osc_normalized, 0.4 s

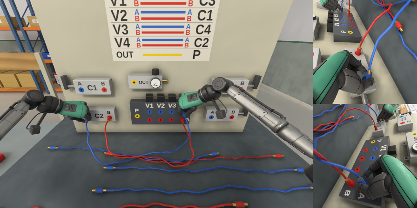R 672 -130 171, 53 -1 -85, 2 100 0, 2, tips 15 34 124, 16 58 126, 6 45 63, -10 44 55, -22 42 50. L 671 342 138, 62 5 -78, -8 100 0, 1, tips 23 -35 124, 16 -57 126, 7 -45 63, -11 -43 55, -22 -42 51. Base. Head 0 22. Camera 137 0 501, 89 0 -46, 0 -100 0

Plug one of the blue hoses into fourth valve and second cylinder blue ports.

[0.000, 0.000, 0.000, 0.000, 0.000, 0.000, 1.00, 0.015, 0.061, -0.036, 0.019, -0.052, -0.037, 0.000, 0.000, -0.007, 0.000, 0.000, 0.000, 0.000, 0.000, 0.000, -0.019, -0.002, 0.000, 0.000, 0.000, 0.000, 1.00, -0.001, -0.102, -0.065, 0.031, 0.104, -0.074, 0.000, 0.000, 0.000, 0.000, 0.000, 0.000, 0.000, 0.000, 0.000, 0.000, 0.000, 0.000, 0.000, 0.000]
